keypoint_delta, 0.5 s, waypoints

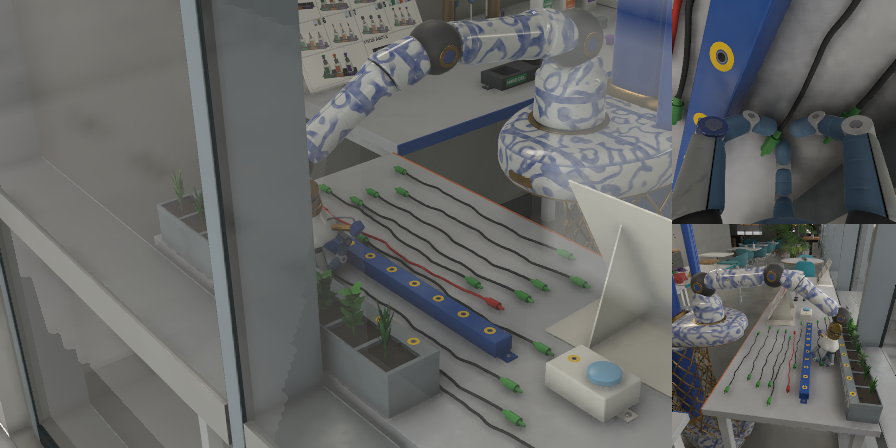R -67 1014 1712, 19 97 14, -78 23 -58, 18, tips 0 -18 132, 15 7 129, -15 8 129. Base. Camera 1013, -2 47 88, 100 5 0

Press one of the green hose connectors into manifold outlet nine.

R504506503506499505499502500t500500500i497499503m498502504
